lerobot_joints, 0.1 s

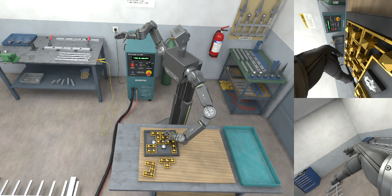R joints 36 113 -2 139 -130 68 -26, 441 -358 672, 94 24 -24, 28 -95 14, 81, tips 13 -10 103, 18 89 104, 3 90 105, -11 90 102, -24 88 86. L joints 17 66 -55 76 -32 55 -1, 412 331 69, 66 -39 -64, 51 86 -1, 48, tips 13 2 105, 13 -81 105, 5 -36 62, -9 -34 54, -18 -32 49. Torso joints 917. Base. Camera 1054 963 1446, -40 -57 -71, -84 54 4
{"right_j1.pos": 36.3, "right_j2.pos": 112.7, "right_j3.pos": -1.5, "right_j4.pos": 138.9, "right_j5.pos": -130.0, "right_j6.pos": 67.8, "right_j7.pos": -25.9, "right_grip.pos": 100, "right_thumb_x.pos": 12.5, "right_thumb_y.pos": -10.4, "right_thumb_z.pos": 103.3, "right_index_x.pos": 17.8, "right_index_y.pos": 89.0, "right_index_z.pos": 104.3, "right_middle_x.pos": 3.3, "right_middle_y.pos": 89.6, "right_middle_z.pos": 105.3, "right_ring_x.pos": -10.6, "right_ring_y.pos": 89.9, "right_ring_z.pos": 102.2, "right_little_x.pos": -23.6, "right_little_y.pos": 87.9, "right_little_z.pos": 85.8, "left_j1.pos": 16.7, "left_j2.pos": 66.0, "left_j3.pos": -54.6, "left_j4.pos": 75.9, "left_j5.pos": -31.8, "left_j6.pos": 55.1, "left_j7.pos": -1.4, "left_grip.pos": 60, "left_thumb_x.pos": 12.8, "left_thumb_y.pos": 2.1, "left_thumb_z.pos": 104.7, "left_index_x.pos": 13.1, "left_index_y.pos": -81.1, "left_index_z.pos": 105.4, "left_middle_x.pos": 5.0, "left_middle_y.pos": -36.3, "left_middle_z.pos": 62.0, "left_ring_x.pos": -8.7, "left_ring_y.pos": -34.5, "left_ring_z.pos": 54.4, "left_little_x.pos": -18.1, "left_little_y.pos": -32.2, "left_little_z.pos": 49.2, "t1.pos": 917.0, "forward.pos": 0.0, "left.pos": 0.0, "turn_left.pos": 0.0}

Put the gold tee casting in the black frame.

{"right_j1.pos": 36.3, "right_j2.pos": 112.7, "right_j3.pos": -1.5, "right_j4.pos": 138.9, "right_j5.pos": -129.9, "right_j6.pos": 67.8, "right_j7.pos": -25.9, "right_grip.pos": 100, "right_thumb_x.pos": 12.5, "right_thumb_y.pos": -10.3, "right_thumb_z.pos": 103.3, "right_index_x.pos": 17.8, "right_index_y.pos": 89.0, "right_index_z.pos": 104.3, "right_middle_x.pos": 3.3, "right_middle_y.pos": 89.6, "right_middle_z.pos": 105.3, "right_ring_x.pos": -10.6, "right_ring_y.pos": 89.9, "right_ring_z.pos": 102.2, "right_little_x.pos": -23.6, "right_little_y.pos": 87.8, "right_little_z.pos": 85.8, "left_j1.pos": 12.9, "left_j2.pos": 70.1, "left_j3.pos": -52.1, "left_j4.pos": 80.8, "left_j5.pos": -26.0, "left_j6.pos": 48.0, "left_j7.pos": -0.1, "left_grip.pos": 59, "left_thumb_x.pos": 12.7, "left_thumb_y.pos": 2.4, "left_thumb_z.pos": 104.6, "left_index_x.pos": 13.2, "left_index_y.pos": -81.0, "left_index_z.pos": 105.4, "left_middle_x.pos": 5.0, "left_middle_y.pos": -36.4, "left_middle_z.pos": 62.1, "left_ring_x.pos": -8.7, "left_ring_y.pos": -33.4, "left_ring_z.pos": 55.4, "left_little_x.pos": -17.7, "left_little_y.pos": -32.3, "left_little_z.pos": 49.6, "t1.pos": 916.9, "forward.pos": 0.0, "left.pos": 0.0, "turn_left.pos": 0.0}
